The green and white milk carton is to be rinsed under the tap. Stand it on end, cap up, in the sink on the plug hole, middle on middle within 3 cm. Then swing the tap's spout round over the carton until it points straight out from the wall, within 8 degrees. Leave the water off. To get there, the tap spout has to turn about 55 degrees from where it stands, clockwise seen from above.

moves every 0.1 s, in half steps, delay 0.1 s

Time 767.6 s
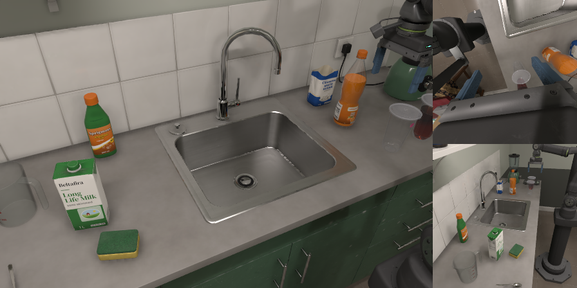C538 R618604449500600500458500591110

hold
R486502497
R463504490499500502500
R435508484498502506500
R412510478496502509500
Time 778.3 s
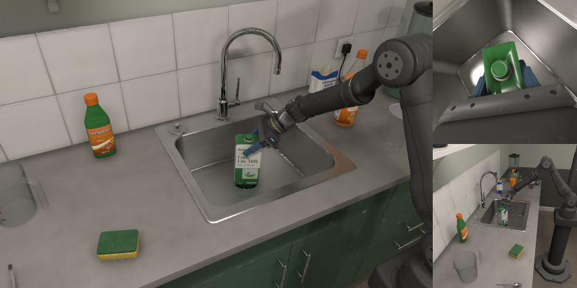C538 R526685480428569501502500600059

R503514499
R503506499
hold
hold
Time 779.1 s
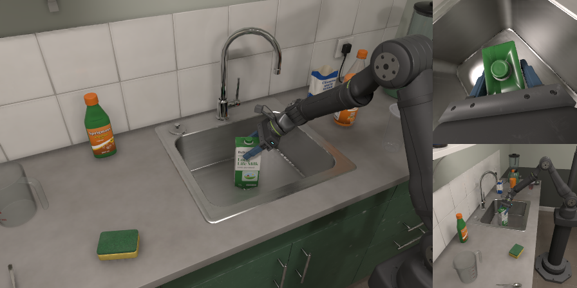C538 R526688480428569501502500600076

hold
hold
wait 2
R513486499
R529472498
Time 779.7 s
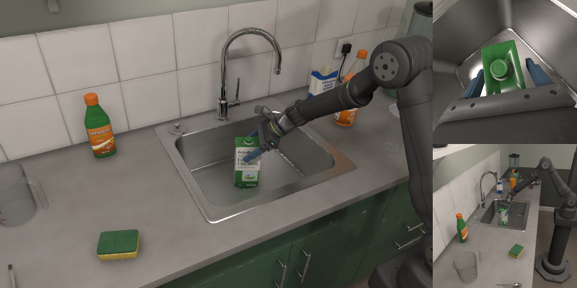C538 R527687480428569501502500600087

R547454501
R559442501
R569432505
R571426510499502497500
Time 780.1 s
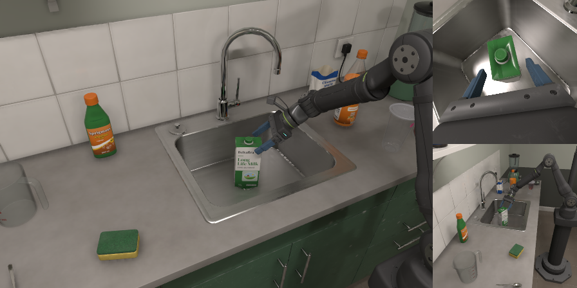C538 R539675480428569502502500600087

R568424519499504497500
R563420530499506497500
R555422542500506496500
R549420551500506496500
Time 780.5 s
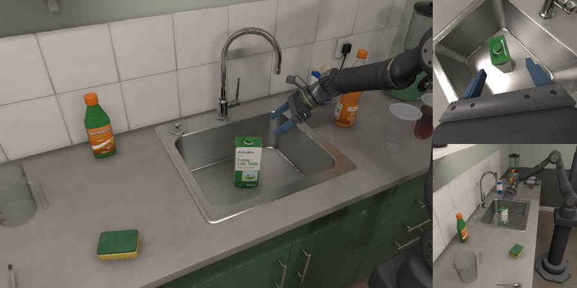C538 R551660485429570504505500600087

R547420556500506496500
R545424556500506496500
R545422556501506498500
R545422557501506498500
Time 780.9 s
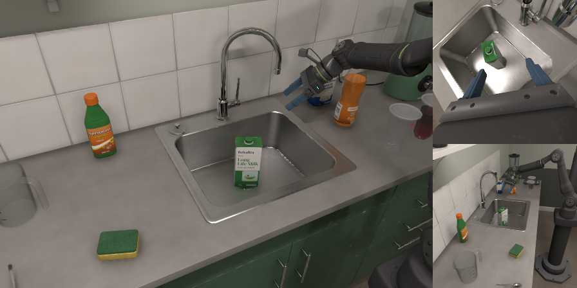C538 R563641498432573507510500599087

R543422557499506497500
R540420558499506497500
R518422560501504498500
R488430560501502498500
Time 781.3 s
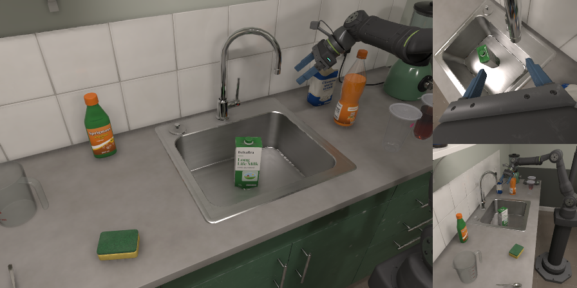C538 R571626509433574509514500599087

R447452550501502498500
R418476535
R417492522
R436500512
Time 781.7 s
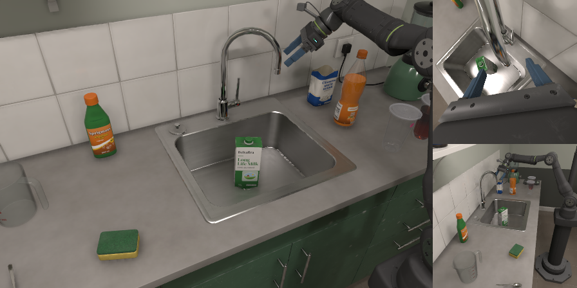C538 R559617519434575510515500599087

R450502507
R464502506
R481502504
hold
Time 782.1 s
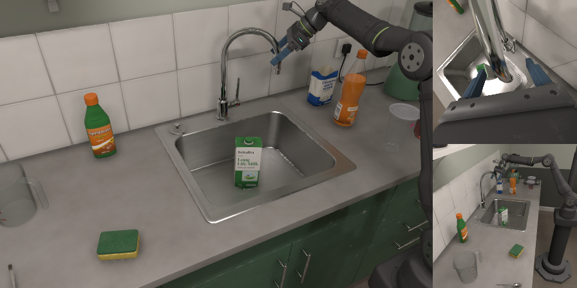C538 R549618520434575510515500599087

hold
hold
R500500500500500500460
R500500500500500500460
R500500500500500500460
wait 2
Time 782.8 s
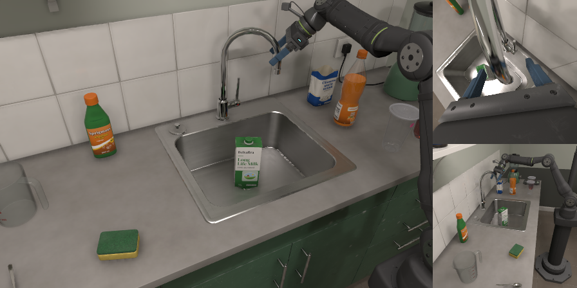C538 R549618520434574510515500599070

R500500500500500500460
R500500500500500500470
hold
hold
hold
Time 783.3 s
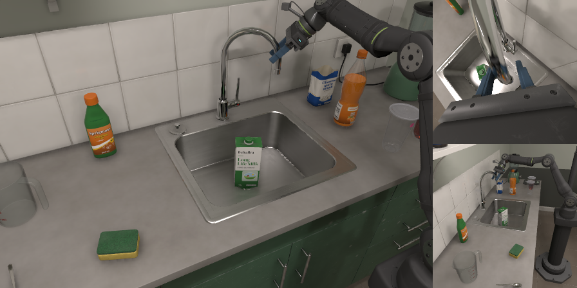C538 R549618520434574510515500599037

hold
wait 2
R501500498500500500495
hold
hold
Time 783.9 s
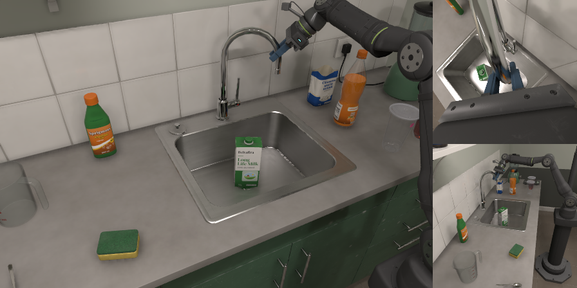C538 R549618520434574510515500599023

hold
R499500491500506500500
R496500481500512500500
R494500470500520500500
R493500463500524500500
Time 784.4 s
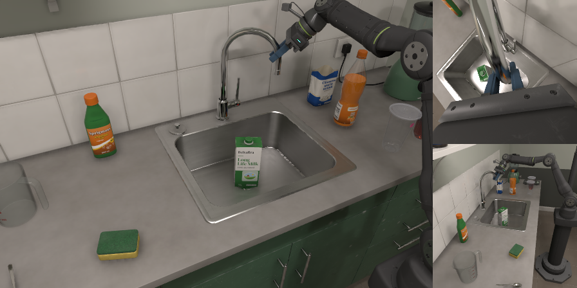C538 R548618518435574515522500598023

R488500459500526500500
R486500458500528500500
R484500458500530500500
R481500459500530500500
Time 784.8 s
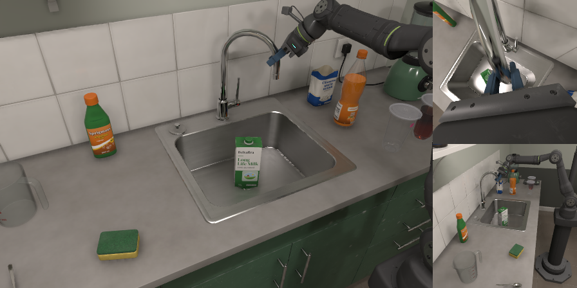C538 R545617509439574528542500591022

R479500460501530498500
R476500461499530497500
R474500462498530499500
R474500467500530500500
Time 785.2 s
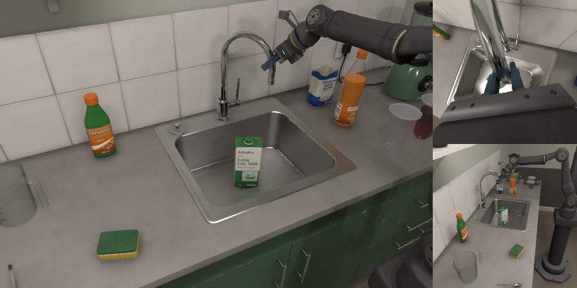C538 R540618501447574541562500579023

R470500465500530500500
R468500466500530500500
R466500470498528499500
R466500472498528499500
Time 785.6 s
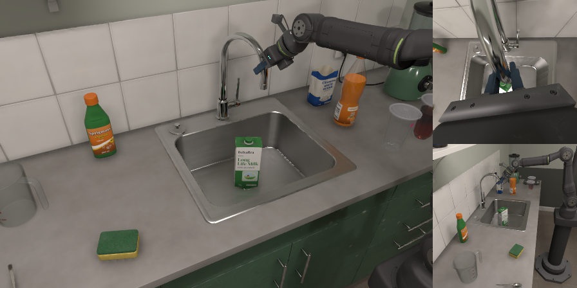C538 R534617495458574552578500563023

R468500477500526500500
R471500480500524500500
R476500484500518500500
R483500489500514500500
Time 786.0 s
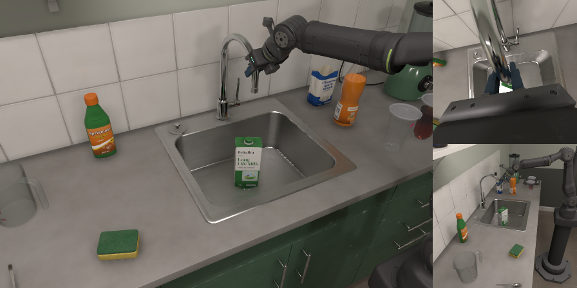C538 R528617491468574559588500548023

R491500495
R497500497
hold
hold
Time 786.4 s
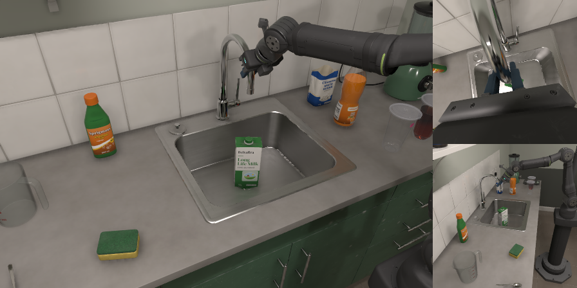C538 R526617489472574561591500542023

R499500497500498500540
R499500497500498500540
R501500498500500500540
R501500498500500500540
R501500498500500500540
R500500500500498500533
hold
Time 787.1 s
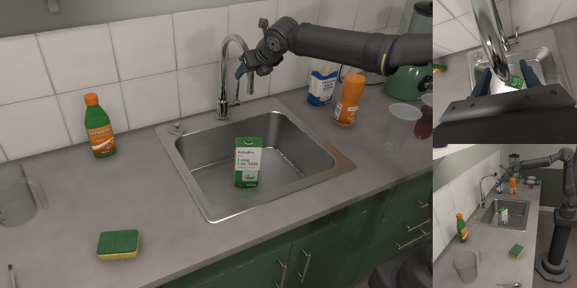C538 R526617489472574561591500542073

R500500500500500500500
R503492493
R510476480
R519452462
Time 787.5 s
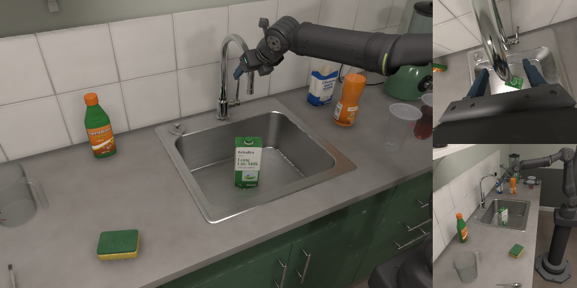C538 R527615487471574561590500543075

R525434445
R530422437
R530422439
R526430443
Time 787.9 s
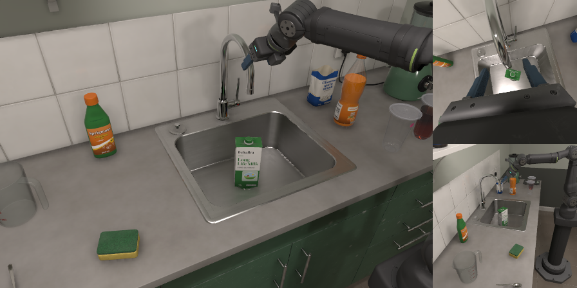C538 R533600475471574561590500543075

R520448458
R513472477
R504488491
hold
